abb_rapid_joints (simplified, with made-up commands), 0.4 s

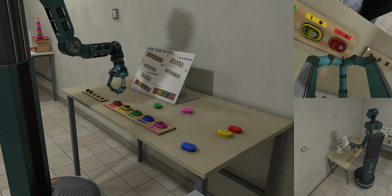R joints -47 9 80 -38 -99 -87, 342 188 65, -10 -5 -99, -63 78 2, 3, tips 0 -12 136, 7 4 136, -8 5 136. Torso joints 810. Base. Camera 552 -1157 495, -4 95 -32, 100 4 0
MoveAbsJ [-46.7,9.2,80.3,-38.3,-99.4,-87.4], v10, fine, tool0;
g_MoveTo 3.2;
Set_thumb [0.0,-12.1,136.2];
Set_index [7.4,4.3,136.4];
Set_middle [-7.9,4.6,135.7];
Set_torso [809.6];
Set_base [0.0,0.0,0.0];

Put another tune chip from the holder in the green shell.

MoveAbsJ [-28.4,8.1,82.4,-39.0,-87.1,-101.7], v300, fine, tool0;
g_MoveTo 0.0;
Set_thumb [0.0,-9.4,134.7];
Set_index [7.4,2.2,136.0];
Set_middle [-6.9,2.6,134.9];
